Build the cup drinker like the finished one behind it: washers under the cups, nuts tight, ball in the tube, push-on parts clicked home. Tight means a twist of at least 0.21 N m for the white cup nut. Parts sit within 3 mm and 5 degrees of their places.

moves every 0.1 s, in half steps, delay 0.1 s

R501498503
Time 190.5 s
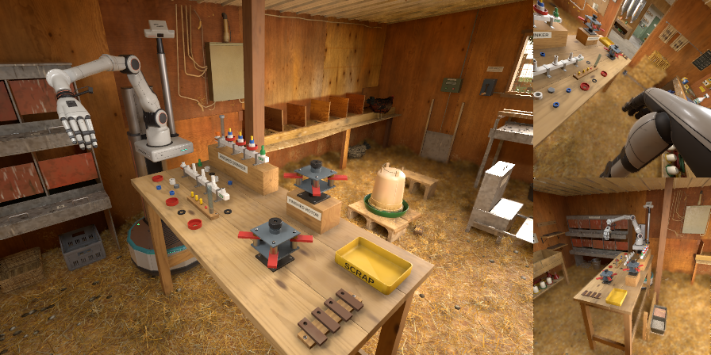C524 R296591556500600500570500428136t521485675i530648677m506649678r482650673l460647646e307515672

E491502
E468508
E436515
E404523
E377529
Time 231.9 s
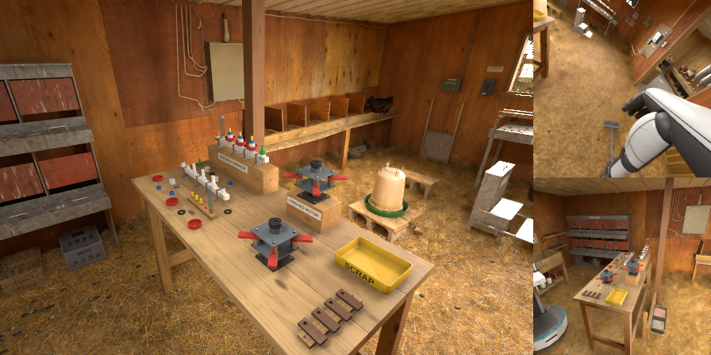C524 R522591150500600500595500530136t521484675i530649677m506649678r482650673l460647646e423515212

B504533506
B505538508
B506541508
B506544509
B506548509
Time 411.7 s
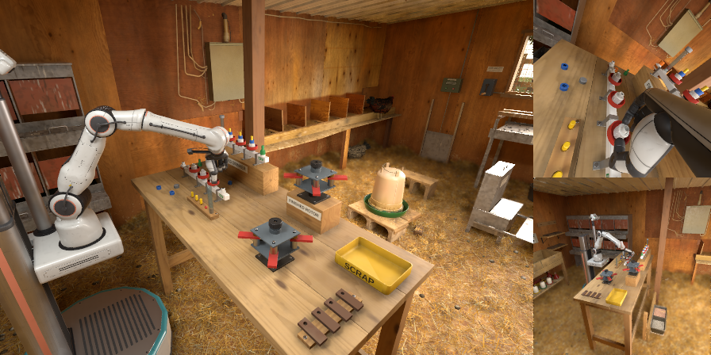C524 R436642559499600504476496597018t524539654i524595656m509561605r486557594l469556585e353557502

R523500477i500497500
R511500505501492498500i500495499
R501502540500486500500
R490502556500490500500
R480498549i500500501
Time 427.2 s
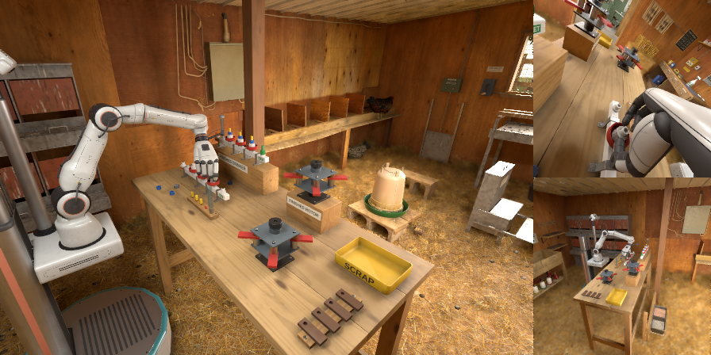C524 R435641560502600496536495407017t524540655i524594657m509561605r486558593l469556584e342558523

R485470531500494500500
R473486559501488498500
R463496581502484497500
R457504592503482495500
R458508595503482495500
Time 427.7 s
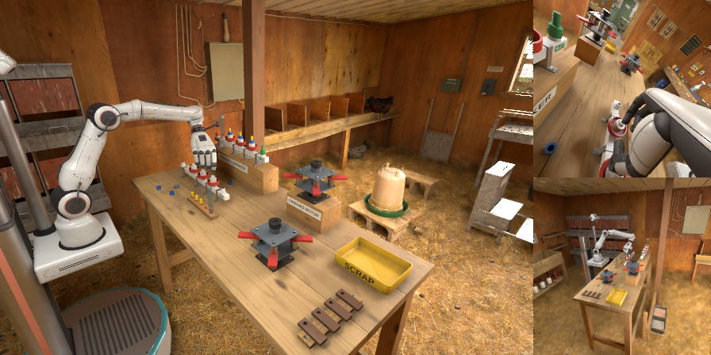C524 R430634572504600497544495410022t524536655i524598656m509562605r486558593l469556584e339558526

R460510592504482498500
R462512593505482496500
R460514592505482496500
R460514592505480496500
R460516592505480496500
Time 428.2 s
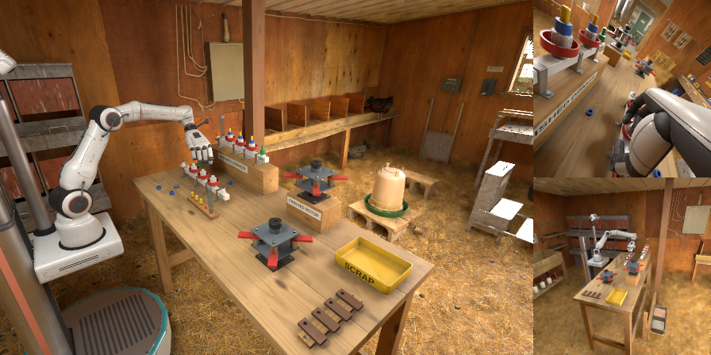C524 R420637599508600499558495419023t524536655i524598656m509562605r486558593l469556584e336562536

R460516592507482497500
R460518592507482497500
R462518593507480497500
R462518593507480497500
R463518591507482497500
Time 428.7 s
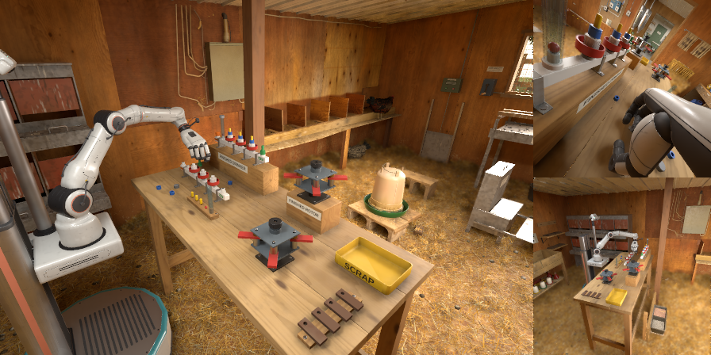C524 R409642625511599504571495430023t524536655i524598656m509562605r486558593l469556584e332569548

R460520592507482497500
R461522590507482497500
R464522587507482497500
R469520579506484499500
R478516556506488499500
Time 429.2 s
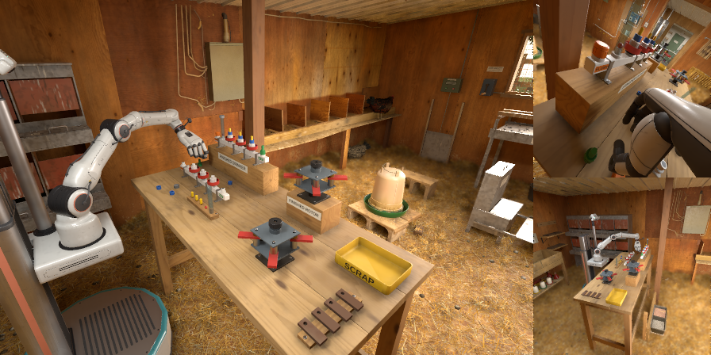C524 R398648651512599509582495443023t524536655i524598656m509562605r486558593l469556584e329582561

R486512537506490499500
R493506520
R498502510
hold
hold
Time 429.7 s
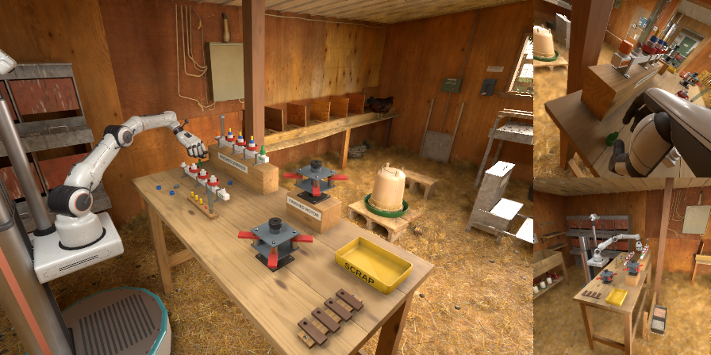C524 R394652661512599512586496448023t524536655i524598656m509562605r486558593l469556584e328589566

R501498496
hold
R500498497
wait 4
R501496496
hold
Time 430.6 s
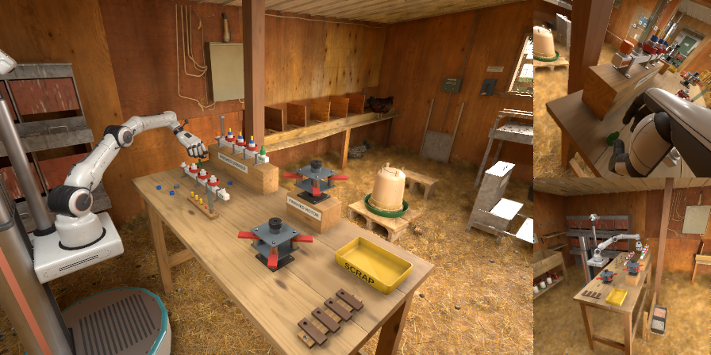C524 R394652661512598513586496448023t524536655i524598656m509562605r486558593l469556584e328589566

hold
hold
R503518502t500505500i500496500
R508536506t500507499i500497499m500500499l501500500
R507546505t500504500i500499500m499500500
R503540500t500500499i500499500
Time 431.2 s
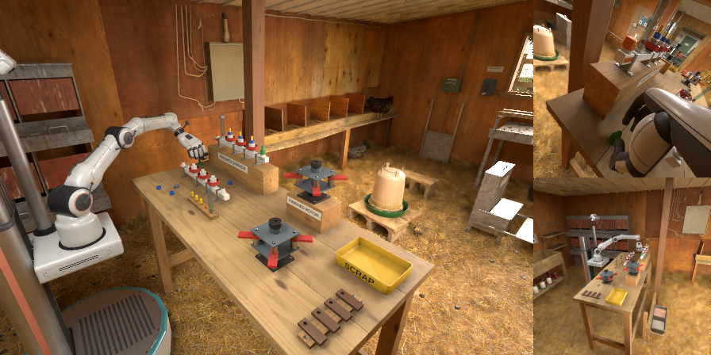C524 R395656662512598513586496448017t524540654i524595656m509562605r486558593l469556584e329591567

R500530497t500504498i501493498m500500497r500500497l500500498
R500520497t501510496i502488496m501500495r500500496l500500496
R500510497t500499501i500500501m500500501r500499501l500500501
Rt500495503r500500503
Rt500494503i499505503
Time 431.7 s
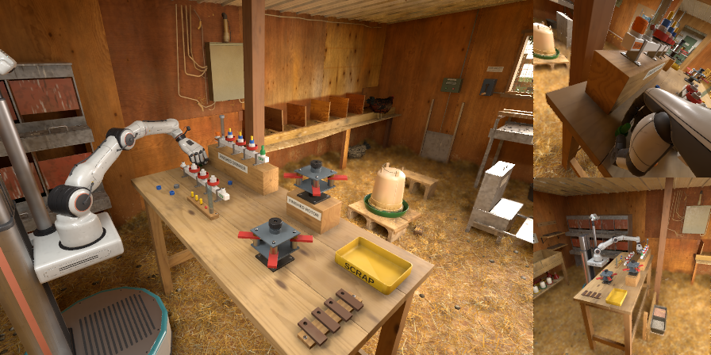C524 R396663662512598513586496449009t525545652i525589654m509561602r486557591l470556582e329592567

Rt500500501i500498501
Rt500507500i500495500
Ri501494500
Ri501494500m500501501
Rt500500498i500497498
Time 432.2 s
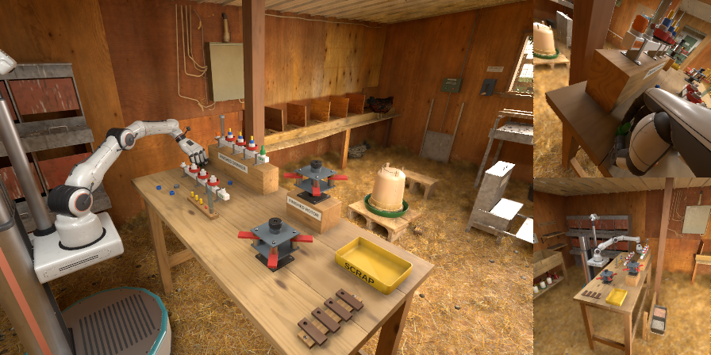C524 R396664662512598513586496448009t524545655i525590657m509561605r486558594l470556585e329593567

Rt501506496i501492495m500500497r500500497l500500497
Rt501512494i502488493m500499495r500500496l501500496
Rt501513494i502487494r500500496l501501496
Rt501514495i502487495m500500495r500500496l501501496
Rm500500495r499500496
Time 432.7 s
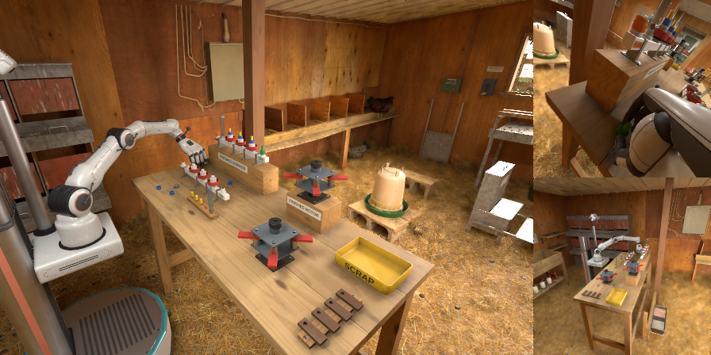C524 R396664662512598513586496448007t524546653i525587655m509561601r486557590l470556581e329593567

Rm500500496r499500496l500501497
Rm500500496r500501496l500501497
Rm500500496r500501496l500501497
R500494497m500500496r500501496l500501497
R500480497m500501497l500501497
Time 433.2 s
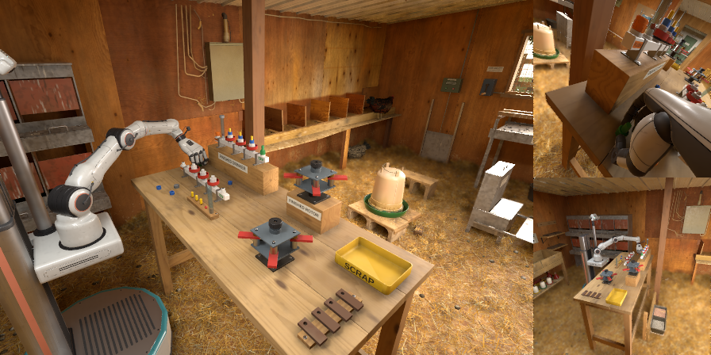C524 R396664662512598513586496448007t524546654i525587656m509561593r486558584l469558575e329593567

R500460497m500502498r500502498
R500436497500498500500
R499420494m500502498r499502499
R504408488500498500500
R508412479500496500500
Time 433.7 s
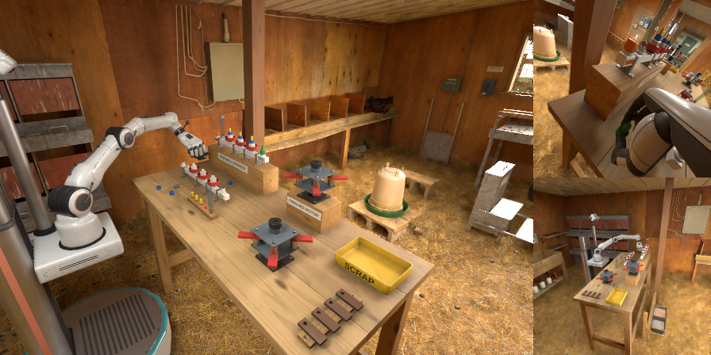C524 R396654662512598513586496449008t524546654i525587656m509563590r486560580l469559573e329590566

R516430463500490500500
R522452447500484500500
R529466435500482500500
R535474422500480500500
R536482413500476500500
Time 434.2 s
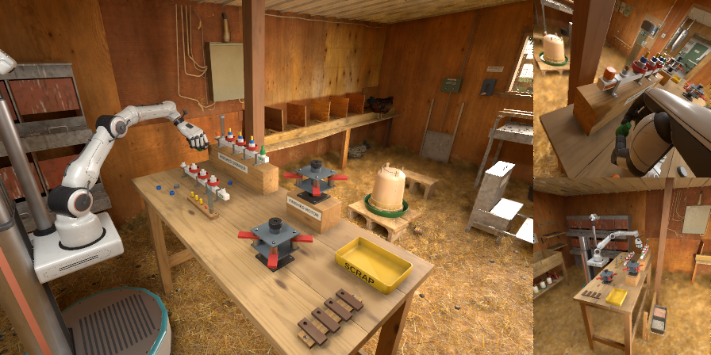C524 R401635651510598514591496459008t524546654i525587656m509564589r485560580l469559572e328573553

R539486405500474500500
R543486401500474500500
R545488397500474500500
R544490399500472500500
R545492397500472500500
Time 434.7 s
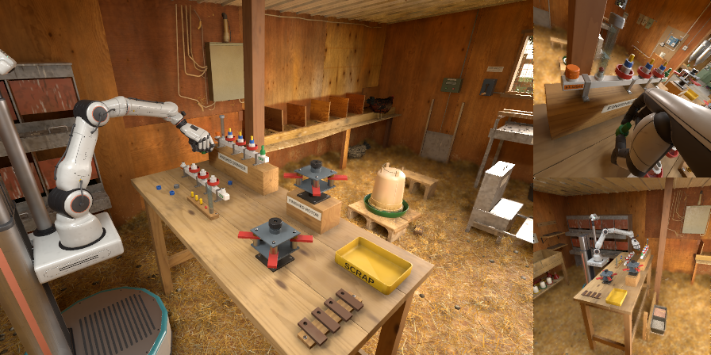C524 R412631626506598516598497483008t524546654i525587656m509564589r485560580l469559572e326553526

R545492397500474500500
R544492399501472498500
R545492397501472498500
R546494400500474500500
R545494405500474500500
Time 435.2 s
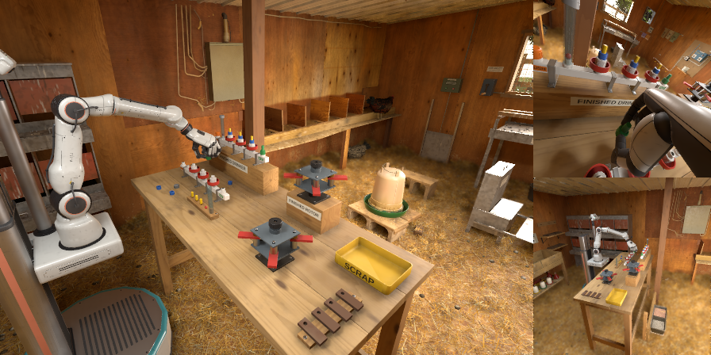C524 R424630599501598518599497511008t524546654i525587656m509564589r485560580l469559572e321546506

R542494409498476499500
R538494414498476499500
R536496418500478500500
R536496418500478500500
R538498414500476500500
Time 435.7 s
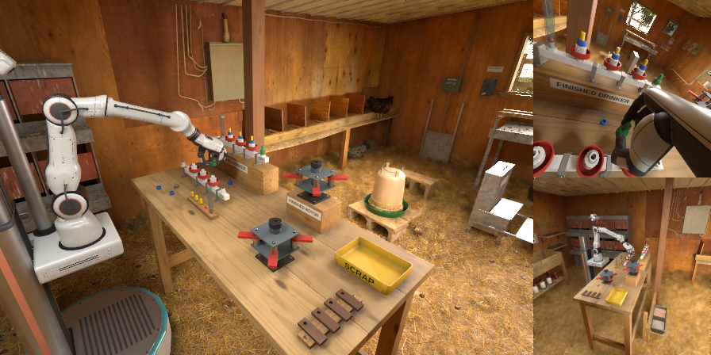C524 R436629575497598518594497534008t524546654i525587656m509564589r485560580l469559572e320545498

R538498414500476500500
R540498411498474499500
R540498411498474499500t503513495r500501499
R537502416500476500500
R526504438500482500500
